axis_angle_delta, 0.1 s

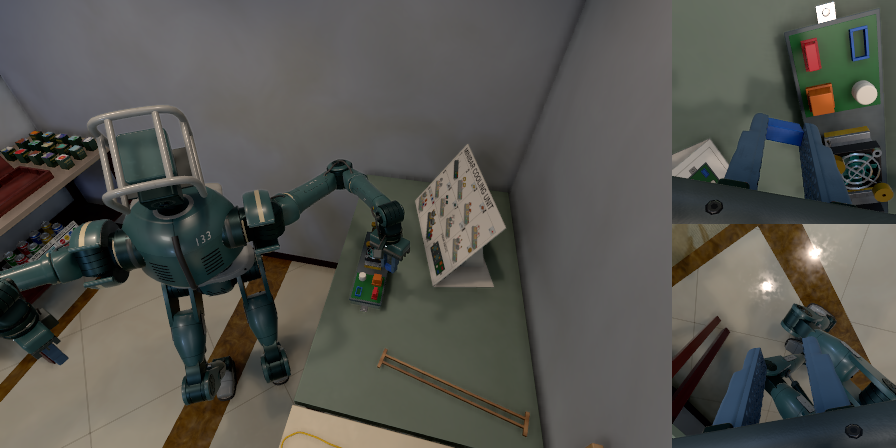R 302 -279 273, 0 0 -100, -74 -67 1, 31. L 189 559 149, 5 5 -100, -83 -55 -7, 26. Base. Camera 832 228 1011, -70 18 -69, 27 96 -2

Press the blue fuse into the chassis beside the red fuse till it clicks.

right position: 0.0 0.0 0.0
left position: -0.1 -1.3 -0.3; rotation: -0.19 0.17 -0.97 9.6; gripper: 0.1
base: 0.0 0.0 0.0
